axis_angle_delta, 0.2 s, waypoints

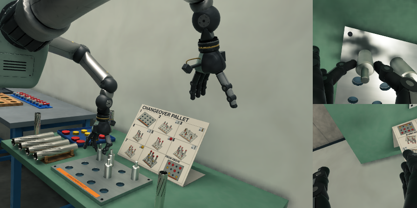R 563 -426 425, 35 0 -94, 1 100 0, 126, tips 0 -75 145, 23 74 147, 0 74 147, -23 74 147. L 438 113 64, 1 1 -100, 42 -91 0, 28, tips 0 24 144, 23 -85 143, 0 -22 146, -23 -79 145. Base. Camera -30 -970 524, 56 81 -18, 83 -55 12

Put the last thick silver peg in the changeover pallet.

right position: 0.0 0.0 0.0; index: 0.0 0.0 0.0; middle: 0.0 0.0 0.0
left position: -0.1 0.0 -0.1; rotation: 0.34 0.89 0.30 0.1; gripper: 2.8; thumb: 0.0 0.1 -0.1; index: 0.0 0.1 0.0; middle: 0.0 0.0 -0.1; ring: 0.0 0.0 0.0
base: 0.0 0.0 0.0
